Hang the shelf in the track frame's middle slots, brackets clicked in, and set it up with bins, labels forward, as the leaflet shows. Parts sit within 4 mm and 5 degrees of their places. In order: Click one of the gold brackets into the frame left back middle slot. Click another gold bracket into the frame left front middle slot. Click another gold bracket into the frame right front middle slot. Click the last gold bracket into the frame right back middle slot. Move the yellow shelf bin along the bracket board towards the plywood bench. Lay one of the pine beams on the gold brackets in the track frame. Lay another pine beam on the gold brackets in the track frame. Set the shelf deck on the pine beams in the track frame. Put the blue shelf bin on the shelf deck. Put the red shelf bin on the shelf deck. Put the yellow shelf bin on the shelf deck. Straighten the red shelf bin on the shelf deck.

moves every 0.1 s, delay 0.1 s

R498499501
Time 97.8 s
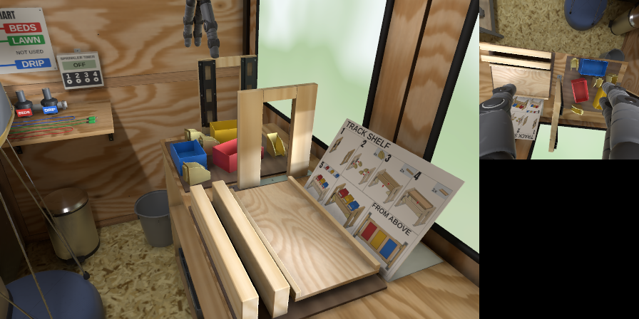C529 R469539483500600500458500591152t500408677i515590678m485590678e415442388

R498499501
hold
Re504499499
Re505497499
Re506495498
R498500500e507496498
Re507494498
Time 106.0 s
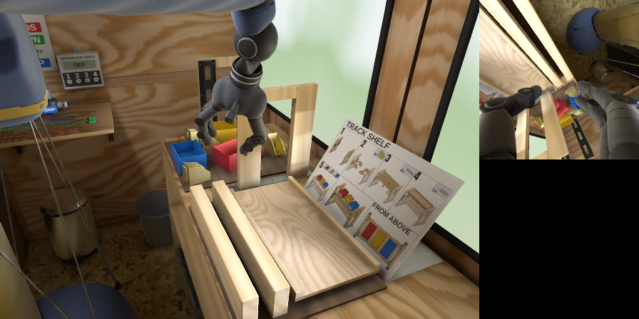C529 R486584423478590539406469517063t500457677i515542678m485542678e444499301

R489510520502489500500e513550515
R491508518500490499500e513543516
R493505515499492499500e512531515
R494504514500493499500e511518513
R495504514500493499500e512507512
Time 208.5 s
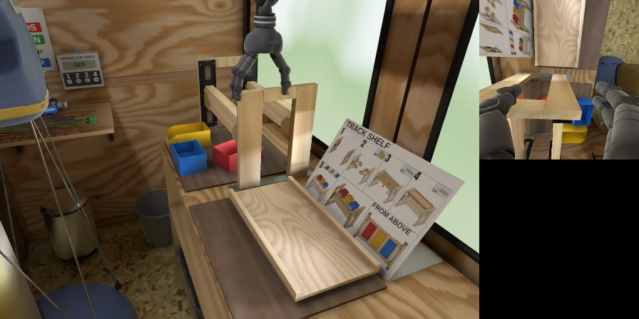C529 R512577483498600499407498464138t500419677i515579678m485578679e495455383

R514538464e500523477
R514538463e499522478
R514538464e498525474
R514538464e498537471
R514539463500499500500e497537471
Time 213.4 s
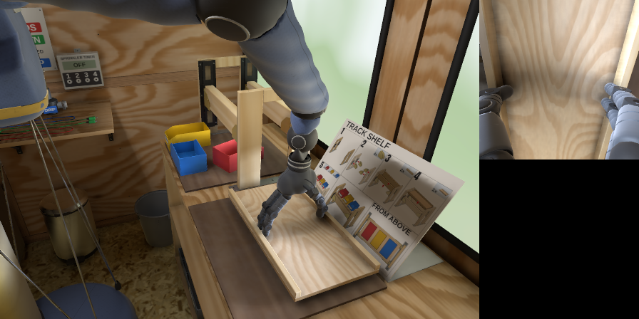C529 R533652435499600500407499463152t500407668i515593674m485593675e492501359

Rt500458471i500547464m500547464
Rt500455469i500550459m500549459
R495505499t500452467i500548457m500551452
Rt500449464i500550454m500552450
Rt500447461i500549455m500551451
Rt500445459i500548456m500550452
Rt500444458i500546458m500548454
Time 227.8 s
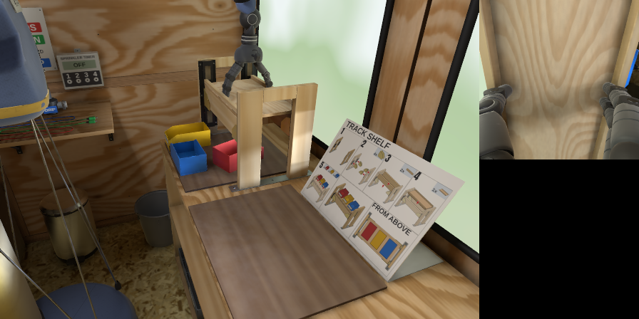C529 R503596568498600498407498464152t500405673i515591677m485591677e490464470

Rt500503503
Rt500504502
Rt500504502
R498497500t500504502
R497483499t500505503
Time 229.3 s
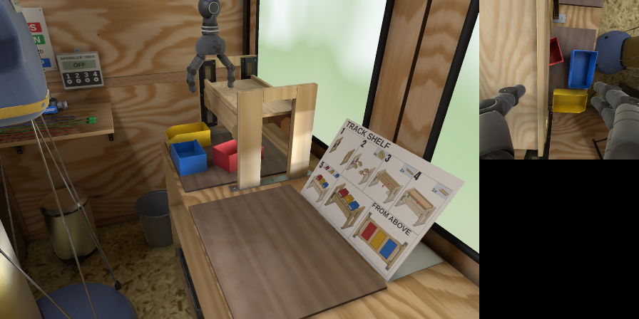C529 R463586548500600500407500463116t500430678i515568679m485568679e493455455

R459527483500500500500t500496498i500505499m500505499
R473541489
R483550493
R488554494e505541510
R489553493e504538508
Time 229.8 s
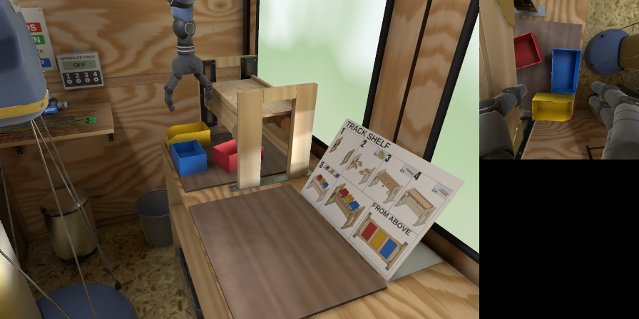C529 R447607541500600500407500463121t500428677i515571678m485571678e495471461

R489547494501499499500e502536508
R490539495e502531505
R493525497e501520503
R496514498
R498505500
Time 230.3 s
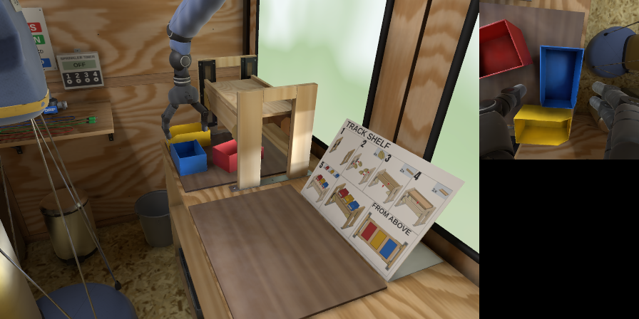C529 R443628538500600500407500462121t500427677i515571678m485571678e495484465

hold
hold
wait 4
R498500500
hold
hold
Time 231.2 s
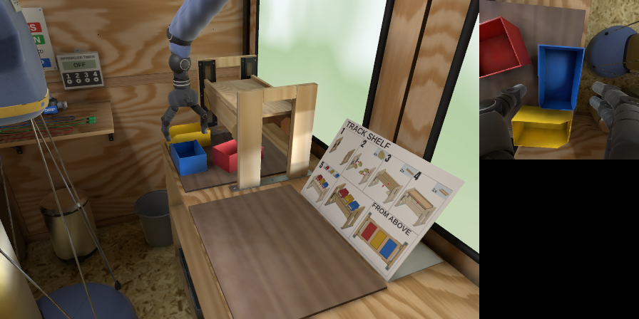C529 R443629538500600500407501462121t500427677i515571678m485571678e495484465

hold
R499509500500501500500
R499519500
R499524500
R499524500500500500500
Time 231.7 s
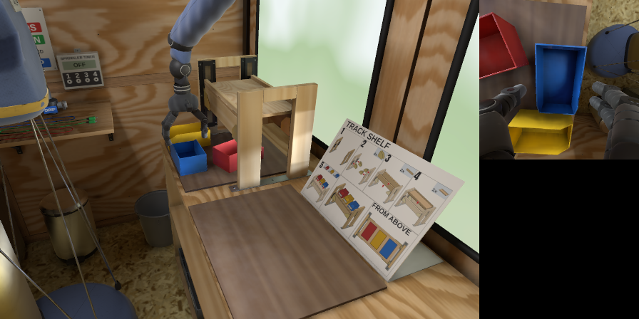C529 R443636538500600500407500463121t500427677i515571678m485571678e495490466

R499525500
R498523501t500507500i500496500m500496500e498518504
R498518500t500508500i500495500m500495500e498512504
R498511500e500509500
Rt500502500i500495500m500495500
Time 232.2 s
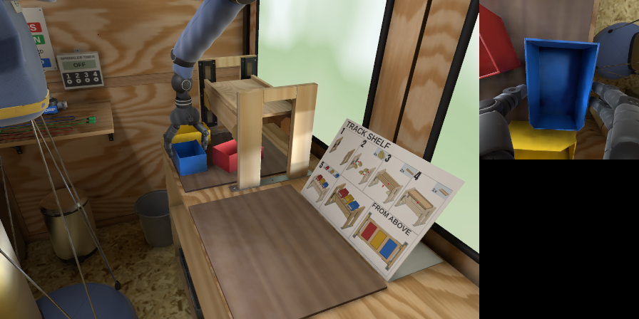C529 R444647538500600500407500463110t500434676i515567678m485567678e494498468

Ri500495500m500495500
R499499500i500495500m500495500
Rt500502500i500495500m500495500
Rt500503500i500495500m500495500
Rt500504500i500495500m500495500
Rt500504500
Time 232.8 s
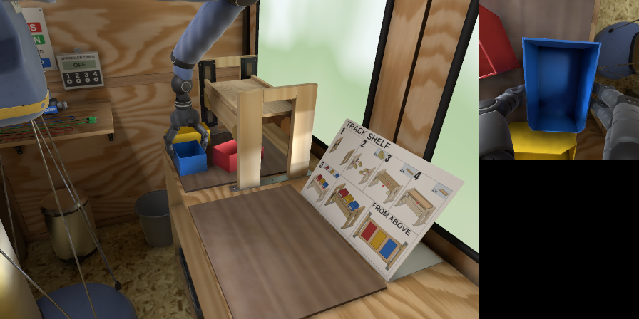C529 R443648538500600500407500463102t500436676i515560678m485560678e494499468

Rt500518500i500486500m500486500
R499496501t500532498i500476499m500476499
R499484501t500536496i500472498m500473498
R499470500t500538495i500470497m500470497
R500456498500498500500t500538495e503467492
R503447496499494500500
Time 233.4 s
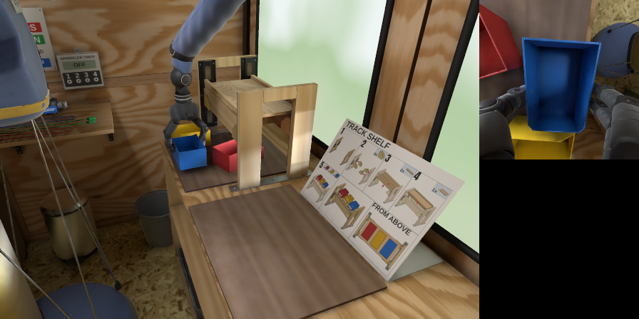C529 R444637538500600501407500462098t500438676i515559678m485559678e495490465

R505444494499490500500
R506446490500487500500e503457478
R507445489500485500500e501454477
R508444489499484500500e499455477
R507443490499484500500e498456475
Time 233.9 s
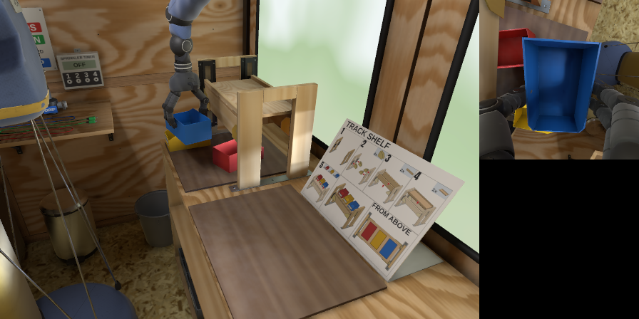C529 R447607532500600501419501441098t500438676i515559678m485559678e496465455

R508444489499485500500e497457472
R512445490499483500500e496458470
R517448492499480500500e495462470
R529456496499476500500e495468471
R541465501499473500500e495475475
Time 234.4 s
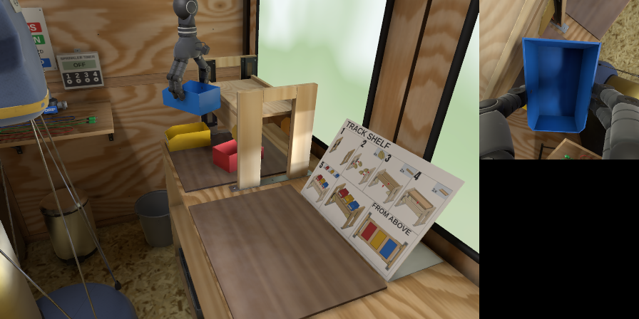C529 R456580527500600501446501416098t500438676i515559678m485559678e493443439

R549475504499472500500e496483481
R551482506500472500500e497488487
R552487507500474500500e498492492
R552490507500477499500e498495497
R553492507500479499500e498497501
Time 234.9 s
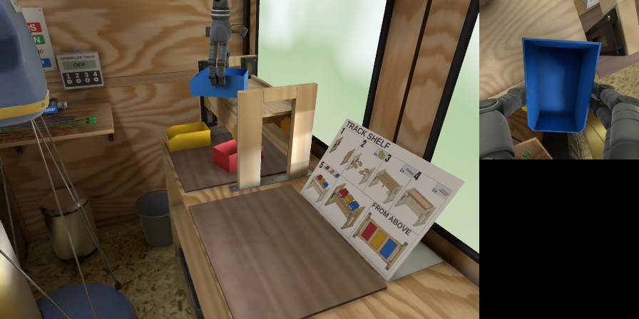C529 R485571530499600500493500400098t500438676i515559678m485559678e491436433

R553492508500480499500e500500503
R553493508501480499500e506513502
R551496507501480499500e506515504
R543504505500483499500e506517508
R531512504500488499500e509525507
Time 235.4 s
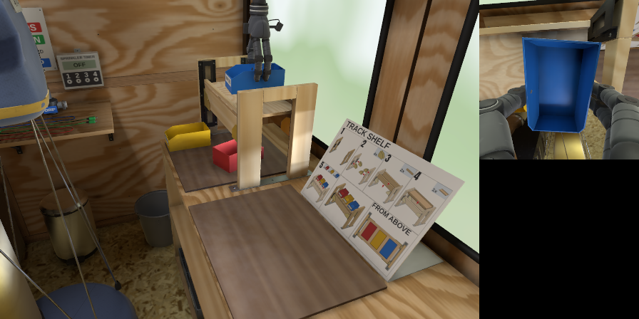C529 R514569534498600500530501405098t500438676i515559678m485559678e493440435

R515515503500494499500e508523504
R503513500500498498500e505516503
R497505500
hold
hold
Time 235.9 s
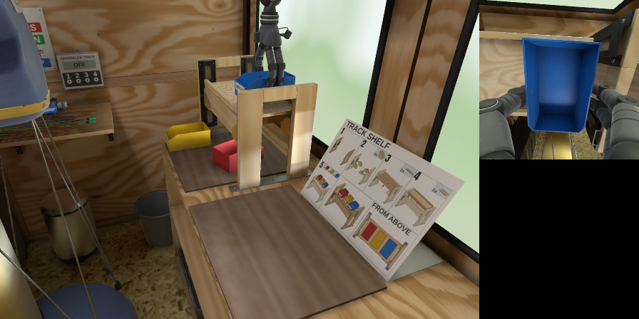C529 R518575534500600500536500407098t500438676i515559678m485559678e495446436

hold
hold
R497507503
R496515504
R496517503500500501500
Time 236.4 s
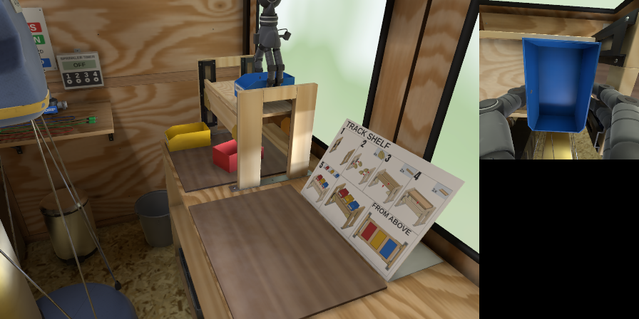C529 R518578535500600500536500407098t500438676i515559678m485559678e495448437

R497514502
R498512500
R498510500t500529498i500477499m500477499
Rt500510500i500492500m500492500
Rt500499500i500501500m500501500
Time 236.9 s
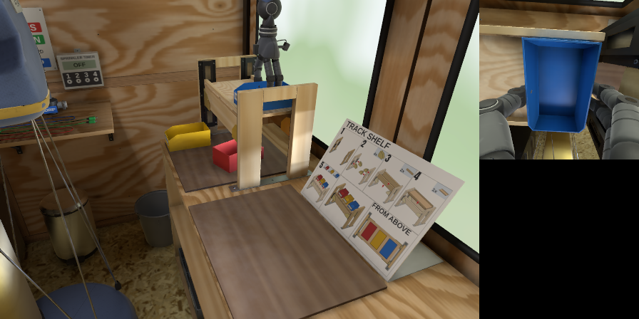C529 R517584535499600500536501407099t500438676i515559678m485559678e496452438

Rt500498500i500502500m500502500
Rt500497500i500503500m500503500
Rt500496500i500504500m500504500
Rt500493500i500508500m500508500
Rt500495500i500506500m500506500
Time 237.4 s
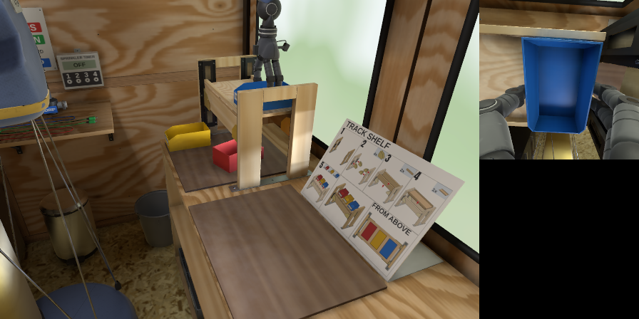C529 R517585535499600500536501407110t500432676i515565678m485565678e497453438

Rt500498500
hold
R499496500
R499485501
R497472501500501500500t500507500i500496500m500496500
R489463499500506500500t500515500i500488500m500488500
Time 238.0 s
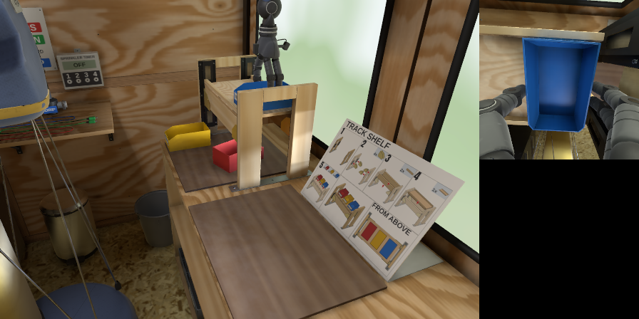C529 R517581535499600500535501406115t500430676i515568678m485568678e496450437

R479462497499512500500t500513500i500488500m500488500
R466478496499519501500i500488500m500488500e499493492
R455497496499526502500i500488500m500488500e503505492
R450509495500529502500t500502500i500488500m500488500e506515492
R450511495500529502500t500504500i500488500m500488500e507518492
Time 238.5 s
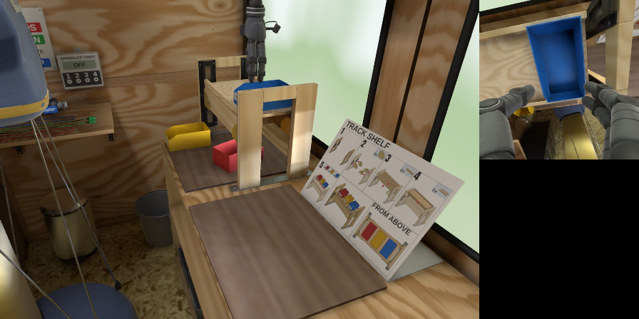C529 R501571533498600501502501400085t500444676i515551678m485551678e496447431

R451511495500530503500t500507500i500488500m500488500e507519493
R453511495500529503500t500512500i500488500m500488500e507519494
R456513494500529502500t500512500i500488500m500488500e507520494
R460514493501529502500t500512500i500488500m500488500e506520494
R463516493501529503500t500512500i500494500m500494500
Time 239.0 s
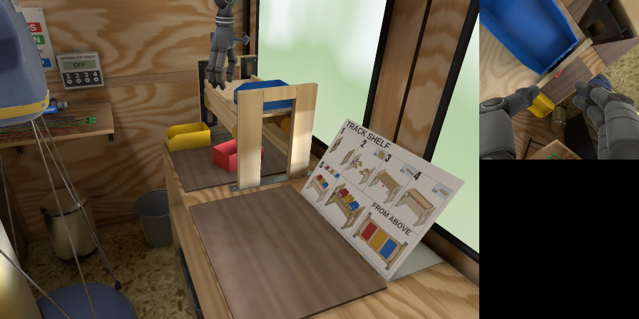C529 R476578530496600503449501414055t500457676i515534678m485534678e499456428

R468516493501529502500t500512500i500495500m500495500
R472517493501529502500t500511500i500496500m500496500
R475519493502530502500t500506498i500492498m500492498
R479521494502530501500t500502500i500498500m500498500e505522495
R483522495502529501500t500507498i500495499m500495499e504522497
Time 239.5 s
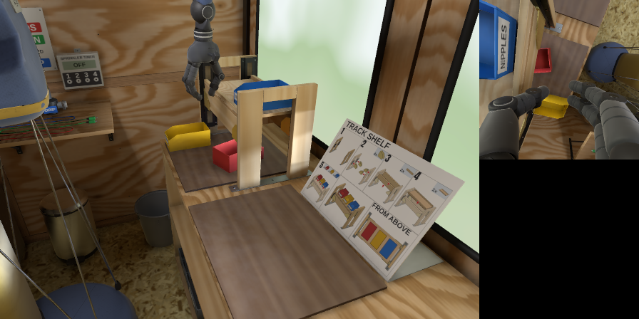C529 R461589527496600509411501455030t500472676i515524677m485524677e502468426

R488523499502529501500t500515496i500491497m500490497e504522498
R493526502502529501500t500501500i500499500m500499500
R499527506502529500500t500496502i500504501m500504501
R504529509502529500500
R508531513502530500500
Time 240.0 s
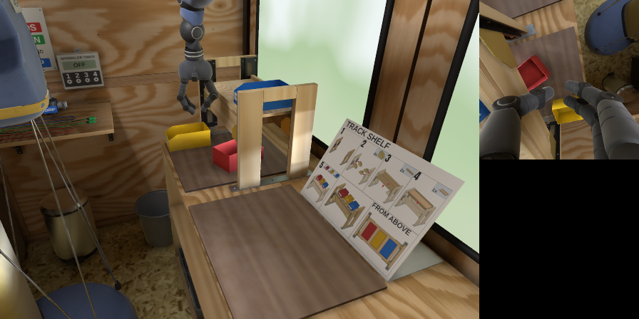C529 R458603528501599513400500508025t500475676i515523677m485523677e503481429

R512532517502529499500e500527515
R517533520502529499500e499526519
R519533521502529499500
R518531520502526498500
R516526517501522498500
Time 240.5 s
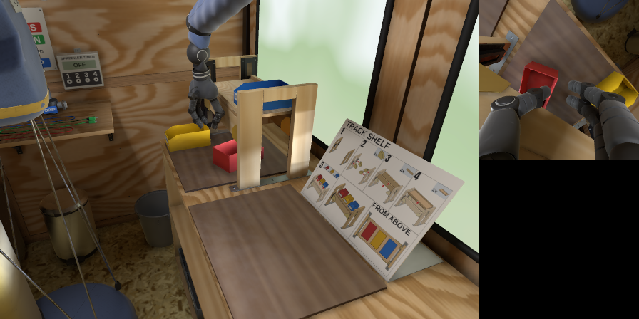C529 R467621538509599513420499560029t500473676i515525678m485525678e502496439

R510518513501516499500
R505510507501510499500
R502503503
R500500501
hold
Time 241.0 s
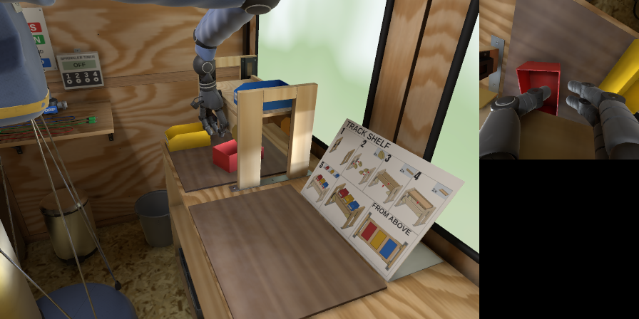C529 R472629542513599511434500575029t500473676i515525678m485525678e501501443

hold
hold
R499508501
R499518501500500499500e499510503
R499523500
R499522501
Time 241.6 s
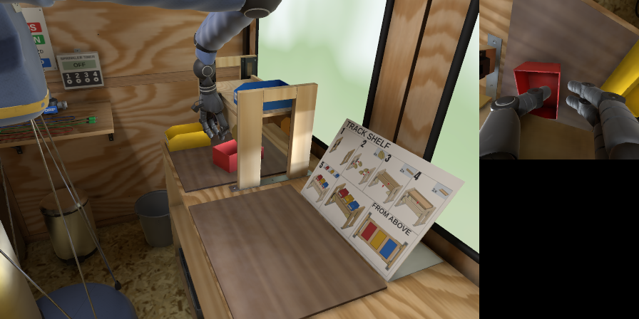C529 R472634543513598512434500575029t500473676i515525678m485525678e501504445

R499524499
R499522500t500504500i500497500m500497500
R499517500t500505500i500496500m500496500
R498511500
Rt500505500i500496500m500496500
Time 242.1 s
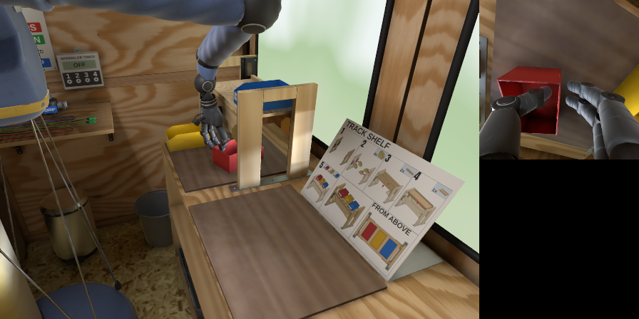C529 R473646542513598511434500575023t500477676i515523678m485522678e500512445

Rt500505500i500496500m500496500
Rm500496500
R499499500t500505500i500496500m500496500
Rt500505500i500496500m500496500
Ri500496500m500496500
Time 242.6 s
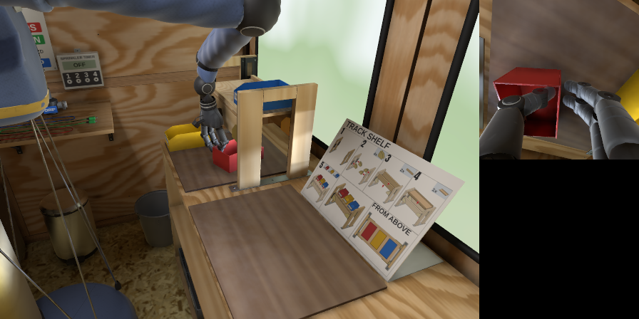C529 R473647542514598512434500575011t500484676i515518678m485517678e500512445

Rt500505500i500496500m500496500
Rt500505500i500496500m500496500
Ri500496500m500496500
Rt500499500i500496500m500496500
Rt500501500i500501500m500499500
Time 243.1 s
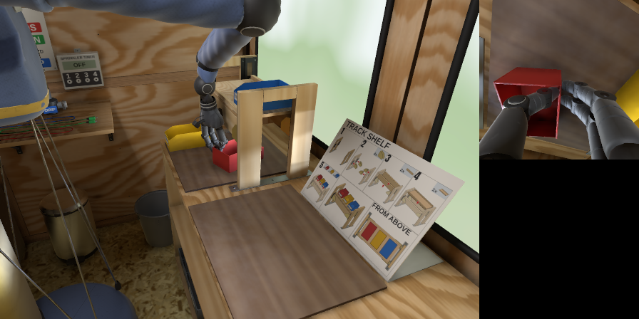C529 R473647542514598512434500575001t500488677i515512678m485512678e500512445

Rt500512494i500492496m500492496
R499498500t500525487i500484492m500484492
R498491501t500531481i500477488m500477488
R498483501t500529482i500478489
R499478500t500528483e502485499
R500476500
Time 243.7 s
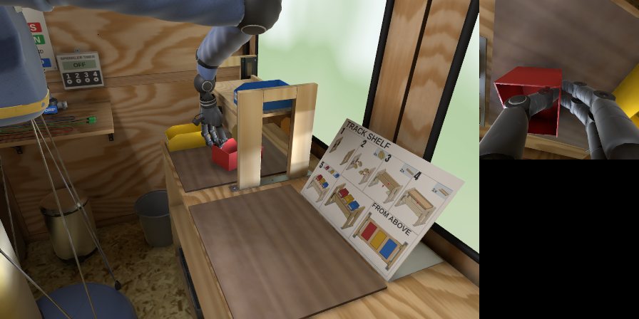C529 R472643543513598512434500575000t500492675i515511676m485511677e501509444

R499476500
R496479500
R486485496
R474491491
R461492486e499500504
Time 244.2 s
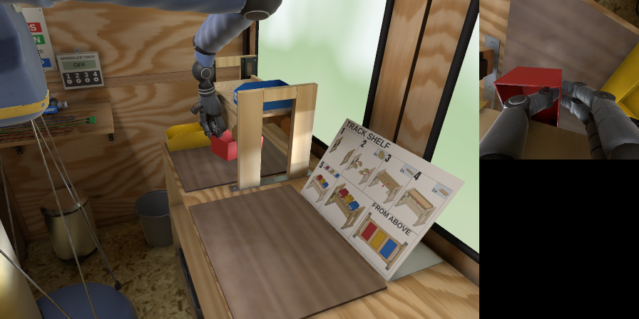C529 R469633541513598512434500575000t500492675i515511676m485511677e501504444

R452490483e499498507
R449487482500498499500e499496509
R449484483500495499500e498494512
R453476485499488499500e497488513
R460466489499482498500e499478511
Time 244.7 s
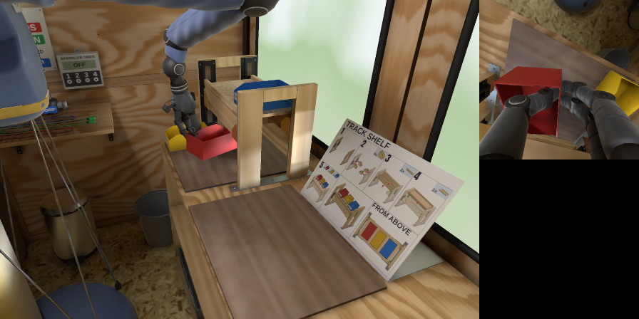C529 R443627532513598513430500571000t500492675i515511676m485511677e500500450

R473458494500476497500e501471502
R483453499501472497500e502465493
R494451503501470497500
R501453507501469497500
R505456510501469497500
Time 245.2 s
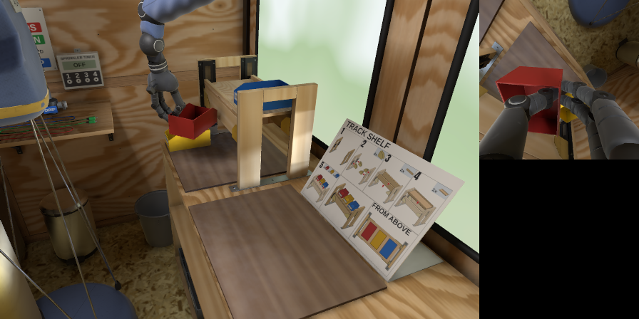C529 R433604530510597520405504530000t500492675i515511676m485511677e501482446

R508458512502469497500
R511460515503469498500e503479466
R513463518503470498500e502480469
R516466521503470498500
R519469524503470499500
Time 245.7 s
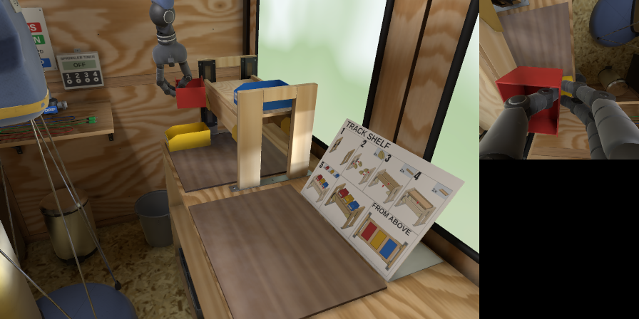C529 R439583538501596527404508473000t500492675i515511676m485511677e502470432

R522473527503470500500
R526475529504470500500e500495488
R530479530504470500500i500479491m500477488e500493493
R535481532504470500500e499494502
R538486533504471501500e498496511
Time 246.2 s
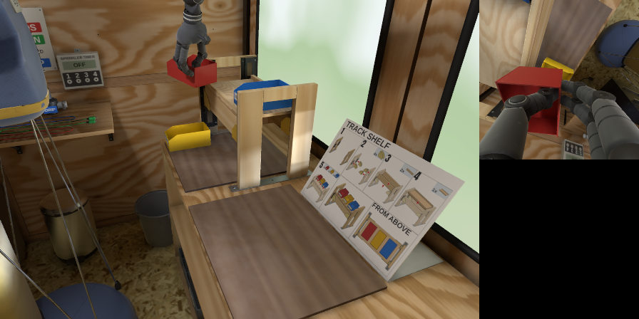C529 R454570553484595528434511426000t500492675i515511676m485511677e501466430

R541490534504473501500e496495521
R543494533503475501500e494495530
R543496533503477501500e492494536
R542498532503478501500e489494543
R542499532503478501500e485493552
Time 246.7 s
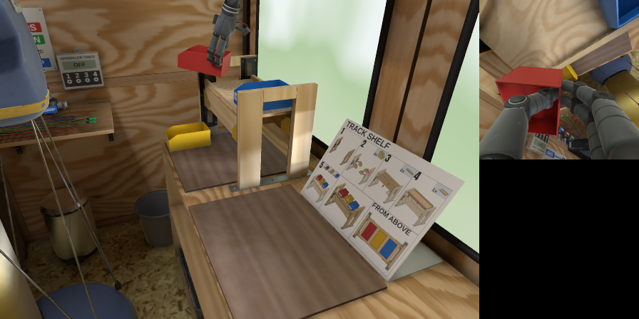C529 R478566571469593521476514404000t500492675i515511677m485511677e497461448

R540500531502479501500e480493559
R538500528502480501500e475494564
R533499525502482501500e473500563
R527499521502486500500e472505561
R523501518501488500500
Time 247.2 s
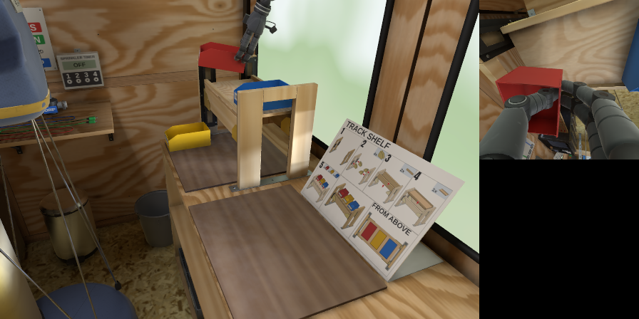C529 R500566586459591510513517402000t500492675i515511677m485511677e484459479

R522504518501488500500
R521512518501488500500
R517518515500490500500
R508517508
R500513501500499499500
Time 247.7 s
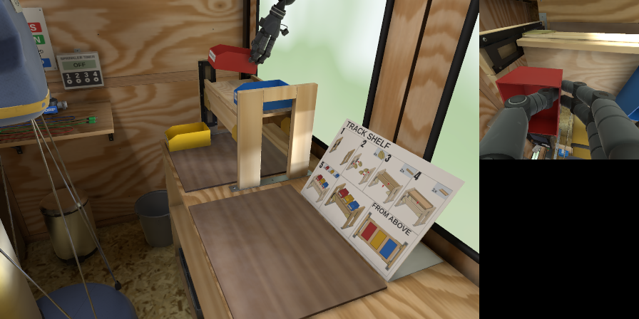C529 R512571595457590502532518407000t500492675i515511677m485511677e469468505

R498506497
hold
R498500499500500500500
R498500500
hold
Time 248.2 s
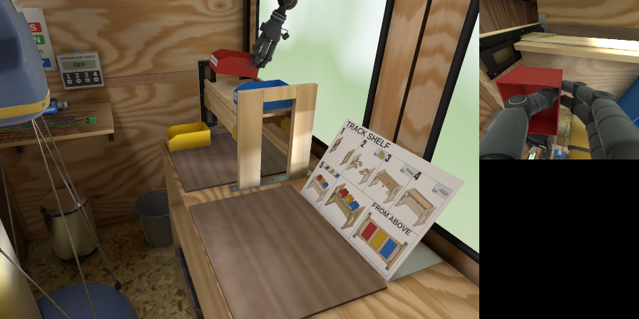C529 R512573594457590502533518407000t500492675i515511677m485511677e469468505

hold
hold
hold
hold
hold
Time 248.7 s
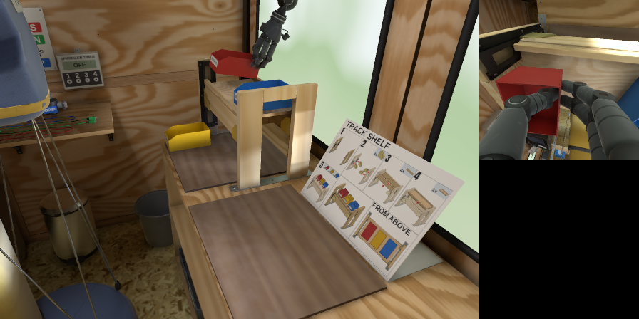C529 R512574594457590502533518407000t500492675i515511677m485511677e470468505

R497499499
R496499499
hold
hold
R498500499499500496500
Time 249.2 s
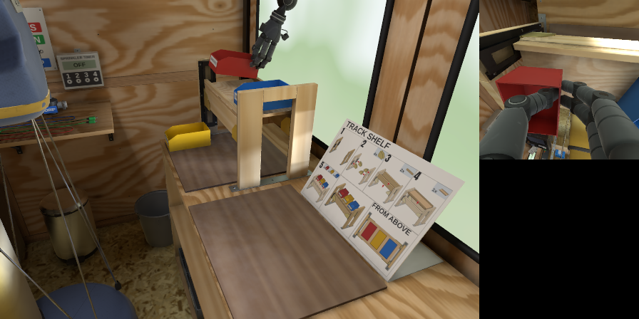C529 R512574594457590502533518407000t500492675i515511677m485511677e470468505

R498502499499500492500
R498502499499501491500
R498502499498501490500
R497505500498501490500
R497507500498501491500
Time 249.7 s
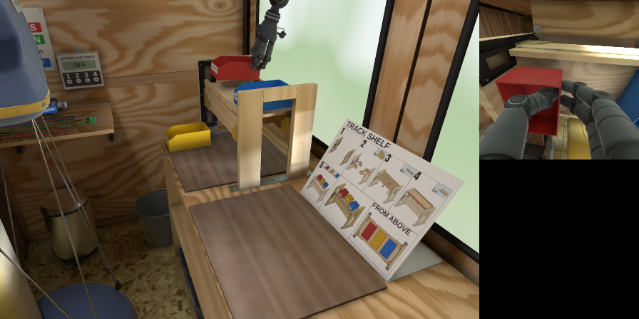C529 R512576594473596500534509407000t500492675i515511677m485511677e471463501

R498509500499500495500
R498512500500500498500
R498512499
R498510499t500522488i500484493m500482491
R498504500500500500500t500508496i500495498m500494497
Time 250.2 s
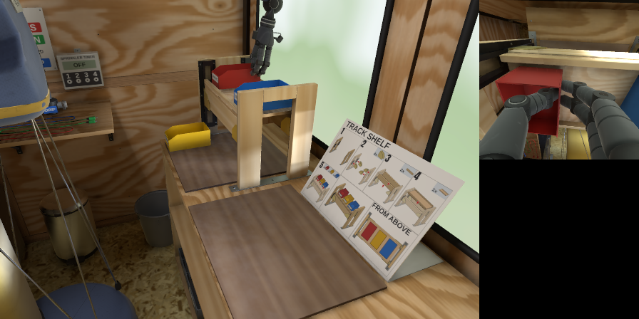C529 R512583594478598499534507406000t500492676i515511677m485511677e472465501

Rt500499500i500501500m500501500
Rt500498500i500502500m500502500
Rt500497500i500503500m500503500
Rt500496500i500504500m500504500
Rt500486500i500512501m500512500
